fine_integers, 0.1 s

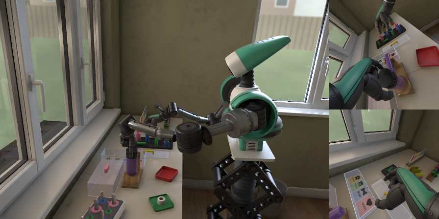R 541 -186 936, 39 31 -86, 63 -78 0, 42, tips 15 8 124, 15 85 125, 6 44 74, -10 40 66, -21 39 59. L 566 96 941, -1 1 -100, -24 97 1, 46, tips 15 -5 124, 15 -88 125, 6 -43 74, -10 -41 66, -21 -39 60. Base. Camera 274 1236 1563, 11 -94 -32, -99 -13 4
54106,-18604,93624,-27129,-9598,-7371,4170,1519,784,12423,1499,8543,12518,598,4366,7420,-999,4007,6634,-2111,3898,5940,56633,9559,94079,3823,-31089,-145,4622,1471,-474,12434,1497,-8849,12523,606,-4342,7390,-989,-4054,6592,-2149,-3917,5983,0,0,0

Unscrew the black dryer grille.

54106,-18656,93619,-27122,-9599,-7374,4151,1517,814,12422,1550,8566,12515,579,4325,7388,-1067,4026,6625,-2079,3899,5920,56715,9422,94140,-3278,-31244,-97,4151,1471,-974,12434,1497,-8249,12523,608,-4338,7324,-990,-4047,6541,-2072,-3921,5917,3,-2,2
